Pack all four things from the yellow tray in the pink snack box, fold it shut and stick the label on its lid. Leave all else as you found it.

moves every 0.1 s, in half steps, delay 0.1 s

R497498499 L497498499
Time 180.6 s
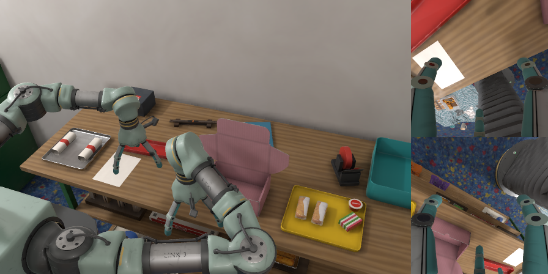C540 R480710420500600500407500536142t500418647i571541647m429541647e513673363 L430720489500600500593500464142t500582647i571459647m429459647e360654484

L494488490
L487472475
L482458462
L481456458
L485466469
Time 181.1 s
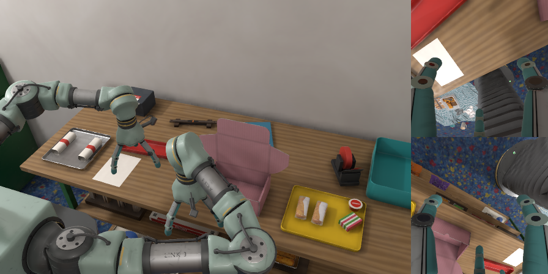C540 R480710420500600500407500536142t500418647i571541647m429541647e513673363 L429716486500600500593500464142t500582647i571459647m429459647e358651484

R497496499 L490480482
hold
hold
hold
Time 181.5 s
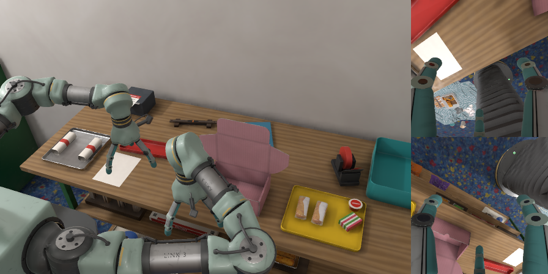C540 R480710420500600500407500536142t500418647i571541647m429541647e513673363 L427712482500600500593500464142t500582647i571459647m429459647e357648484

hold
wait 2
L495494498
hold
hold
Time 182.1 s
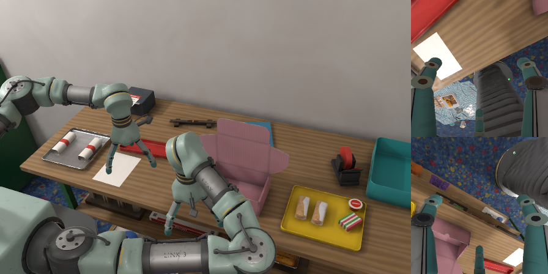C540 R480710420500600500407500536142t500418647i571541647m429541647e513673363 L427712482500600500593500464142t500582647i571459647m429459647e357648484

hold
hold
B501496500
B502489500
B503479500
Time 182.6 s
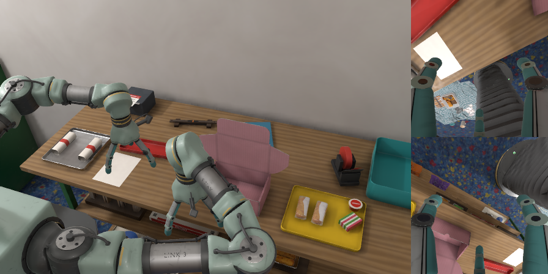C540 R480710420500600500407500536142t500418647i571541647m429541647e514673363 L427712482500600500593500464142t500582647i571459647m429459647e357648484

B503470500
B505461501
B506454501
B507448501
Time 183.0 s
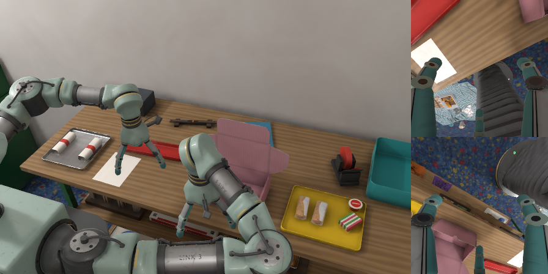C540 R490710418500600500407500536142t500418647i571541647m429541647e524673360 L437712480500600500593500464142t500582647i571459647m429459647e367648481

B507443500
B508439500
B509436500
B509434501
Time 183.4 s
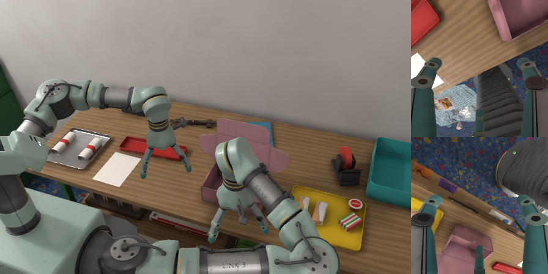C540 R509710413500600500407500536142t500418647i571541647m429541647e546673355 L456712475500600500593500464142t500582647i571459647m429459647e389648476

B509432501
B508432501
B508434500
B508438500
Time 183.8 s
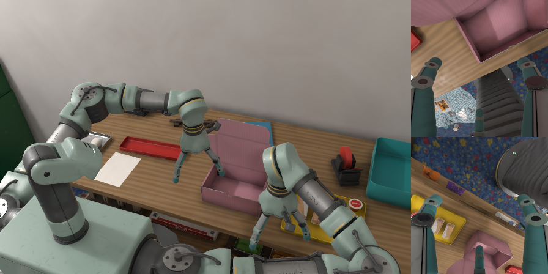C540 R538710406500600500407500536142t500418647i571541647m429541647e572673349 L485712468500600500593500464142t500582647i571459647m429459647e415648470

B508442501
B507448501
B506454501
B505461500
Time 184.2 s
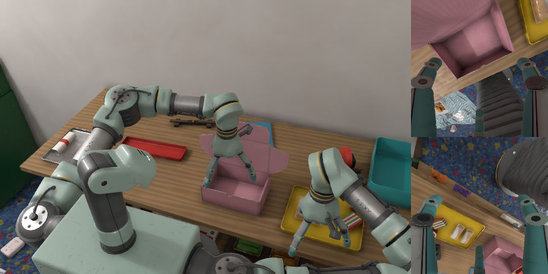C540 R561710401500600500407500536142t500418647i571541647m429541647e595673344 L508712463500600500593500464142t500582647i571459647m429459647e437648464

B504468500
B503477500
B502486500
hold
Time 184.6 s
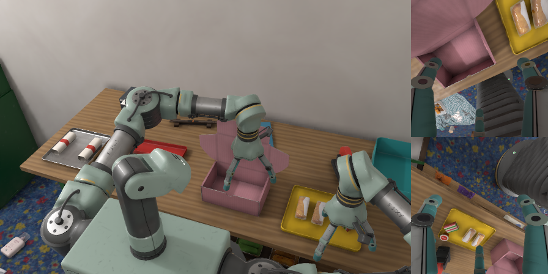C540 R573710398500600500407500536142t500418647i571541647m429541647e608673341 L520712460500600500593500464142t500582647i571459647m429459647e450648461

hold
hold
hold
hold
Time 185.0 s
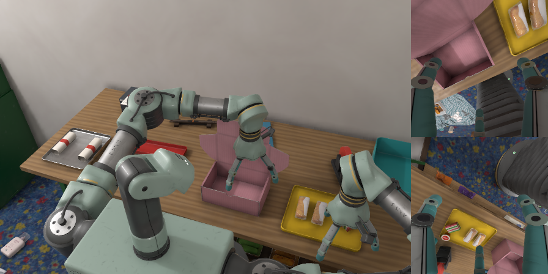C540 R575710398500600500407500536142t500418647i571541647m429541647e609673341 L522712460500600500593500464142t500582647i571459647m429459647e451648461

R503508518500490500500t500502500i499499500m501499500 L483484505498496494500t500498500i498501500m502501500
R503516540500478500500t500510500i492495500m508495500 L458466513496494486500t500490500i491505500m509505500
R503524564500466500500t500512500i490494500m510494500 L427444528494488476500t500488500i490506500m510506500
R502526573500460500500t500510500i491495500m509495500 L412432534491486469500t500489500i490506500m510506500
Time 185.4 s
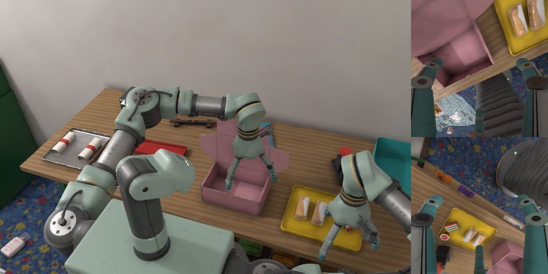C540 R576712400499600500405500531141t500422647i568539647m432539647e609673343 L520710460503600499594497466141t500579647i568461647m432461647e447647462

R505528576502456499500t500507499i491495499m509495499 L405422544488482466500t500493500i491505500m509505500
R507530575502456499500t500506500i491495500m509495500 L408418549487482464500t500494500i490506500m510506500
R510530576502458499500t500505500i491495500m509495500 L415418555490482465500t500495500i490506500m510506500
R510530576502458499500t500506500i490494500m510494500 L419418562490484465500t500494500i490505500m510505500
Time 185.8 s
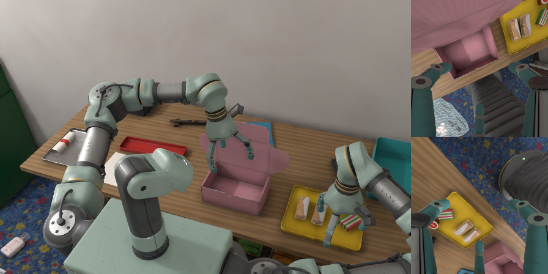C540 R577717413499600500400499506113t500434647i555532647m445532647e608675353 L505697468523597494594477476113t500566647i555468647m445468647e422647467

R508530577502458499500t500507500i490494500m510494500 L427418569490484465500t500493500i490506500m510506500
R508530577502458499500t500508500i490494500m510494500 L433418578488482466500t500492500i490506500m510506500
R506530578501458497500t500508500i490494500m510494500 L436418581490482465500t500492500i490506500m510506500
R508530577501456497500t500508500i490494500m510494500 L439420582490482465500t500491500i490506500m510506500
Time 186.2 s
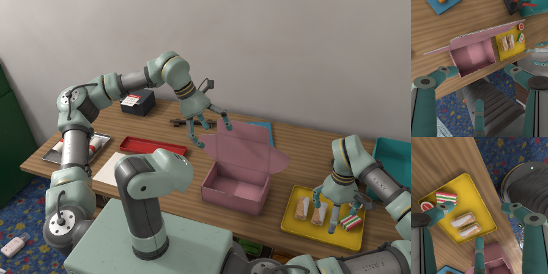C540 R579723427499600500402499480090t500442647i544525647m456525647e606677363 L493683480543590492589456488089t500558647i543475647m457475647e402648467

R507530575502456499500t500508500i496498500m504498500 L441422581490484465500t500491500i490506500m510506500
R508528572500458500500t500508500i495498500m505498500 L445426577491484467500t500492500i489506500m511506500
R507526564500464500500t500511500i497499500m503499500 L454436562491486473500t500489500i489506500m511506500
R505520554502470499500t500506499i490494498m510494498 L466452544494490481500t500488500i489506500m511506500
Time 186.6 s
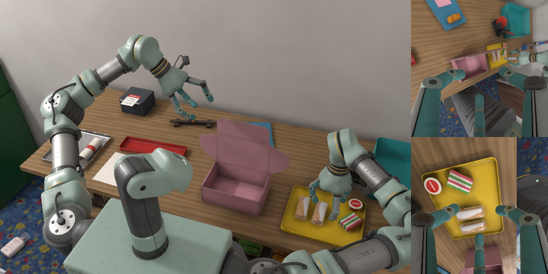C540 R581729441499600500411499455072t500452647i536521647m464521647e603678374 L483669495562578491578438500064t500547647i531482647m469482647e392650465

R503512533502482499500t500502500i499499500m501499500 L480472524497494488500t500487500i495503500m505503500
Rt500504499i496497499m504497499 Lt500487500i495503500m505503500
Rt500503501i503502501m497502501 Lt500487500
Rt500503500 Lt500494498i489507496m511506496
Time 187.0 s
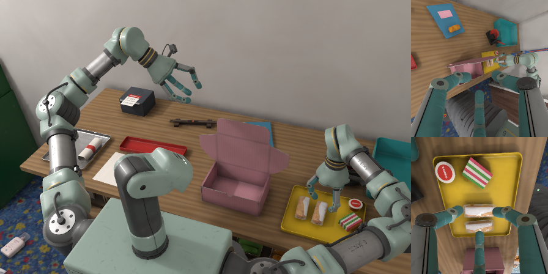C540 R582732449500600499418499443060t500458646i531518646m469518646e600678381 L479663501569572492572431506040t500532647i522487647m478487647e389651464

Lt500497499i499501499m501501499
Ri502501500m498501500 Lt500498500
L499498498
R498496496 Lm498499501
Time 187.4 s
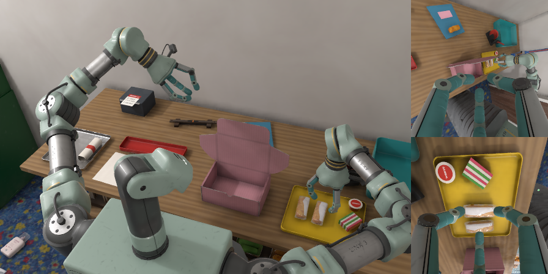C540 R582732448500600500418500443060t500461646i533519647m467519647e600678380 L479662501569572493572431506027t500525646i517491645m483490645e389651464

R497494497 Li501499501
hold
hold
hold
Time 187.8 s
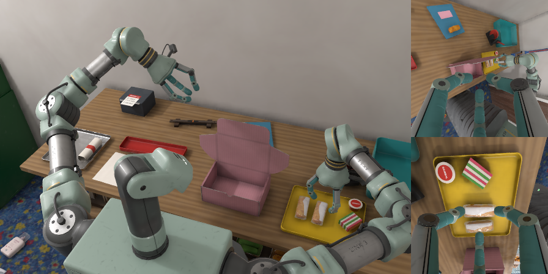C540 R582731448500600500418500443062t500461646i534520647m466520647e600678380 L479663501569572493572431506031t500523647i520488647m480489646e389651464

hold
R499514498500498500500
R499532498
R498552496
R498558496
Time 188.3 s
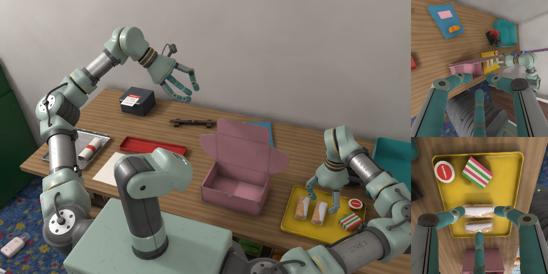C540 R582734448500600500418500443062t500461646i534520647m466520647e600679380 L479662501569572493572431506031t500523647i520488647m480489646e389651464

R497552499502498499500
R497544499
R497536499
R499530498
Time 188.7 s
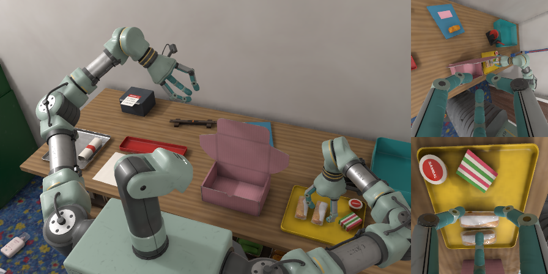C540 R581743448500600500419500442062t500461646i534520647m466520647e600685380 L479663501569572493572431506031t500523647i520488647m480489646e389651464

R499520498
hold
hold
Rt500504500i496498500m504498500
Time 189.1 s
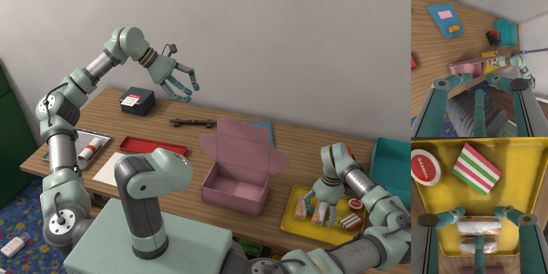C540 R581748449500600500419500442062t500461646i534520647m466520647e599687380 L479663501569572493572431506031t500523647i520488647m480489646e389651464

Rt500512500i489494500m511494500
hold
Rt500503500i495497499m505497499
Rt500502498i494497497m507495496
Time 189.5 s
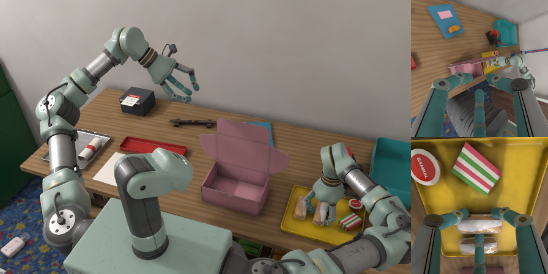C540 R581748449500600500419500442047t500469647i527515647m472517647e599687380 L479663501569572493572431506031t500523647i520488647m480489646e389651464

Ri495499497m508495496
Rt500507498i492498498m511494497
Ri493499499
Rm510495498
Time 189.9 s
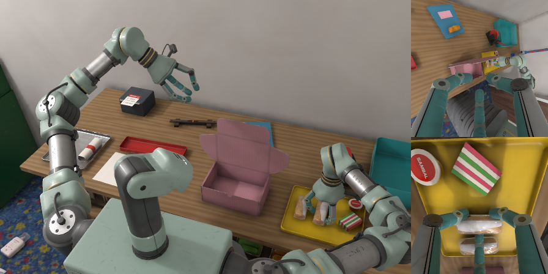C540 R581748448500600500419500442046t500469646i526514646m472516646e599687380 L479663501569572493572431506031t500523647i520488647m480489646e389651464

Rm509493497
R499492498i493500498
R499472498500502500500t500504499
R497444499
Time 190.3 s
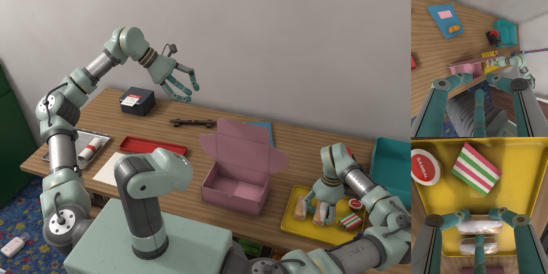C540 R581748448500600500419500442044t500471646i525513646m472516647e599687380 L479663501569572493572431506031t500523647i520488647m480489646e389651464

R490410502498502494500
R476392506495500489500
R443398513493498483500i494501499m510494497
R410422522490498482500
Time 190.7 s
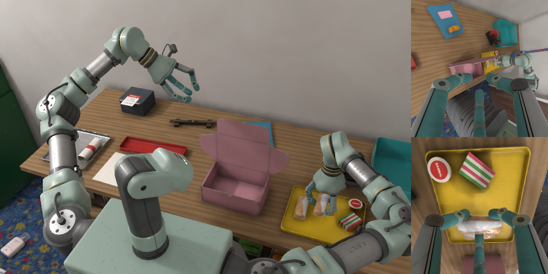C540 R580736449503600499418502443044t500471646i525513646m471516647e599680382 L479662501569572493572431506031t500523647i520488647m480489646e389651464

R382454529490498482500i494497498
R373474533491498484500
R369488535494498485500
R369492539494498485500
